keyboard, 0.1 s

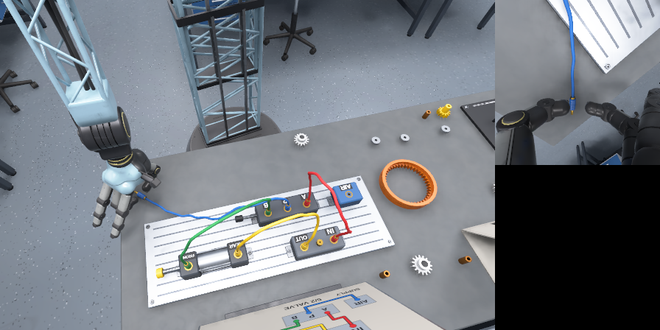R -317 738 337, -5 99 -10, -52 -11 -85, 24, tips 0 -25 158, 30 122 159, 0 23 160, -30 125 156. Base. Camera 781, -1 86 51, 100 2 0

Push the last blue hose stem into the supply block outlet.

> f2 w1 x1
